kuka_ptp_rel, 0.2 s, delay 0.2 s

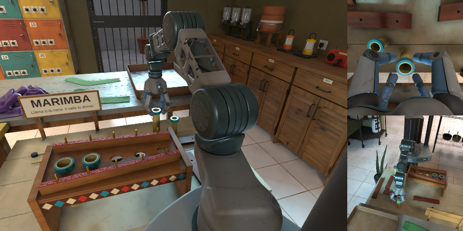R joints 37 -19 51 70 0 60 -40, 659 -248 855, 0 0 -100, 92 38 0, 61, tips 0 -40 157, 39 0 157, 0 40 157, -40 0 157. Torso joints 581. Base. Camera -37 239 1302, 66 -57 -49, -64 -77 2

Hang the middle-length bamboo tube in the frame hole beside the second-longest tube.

PTP_REL {A1 0.01, A2 -0.03, A3 -0.09, A4 0.10, A5 -0.01, A6 -0.01, A7 0.03}
GRIP(47.5)
SET_thumb({thumb_x 0.0, thumb_y 10.7, thumb_z 0.0})
SET_index({index_x -9.7, index_y 0.0, index_z 0.0})
SET_middle({middle_x 0.0, middle_y -11.6, middle_z 0.0})
SET_ring({ring_x 10.7, ring_y 0.0, ring_z 0.1})
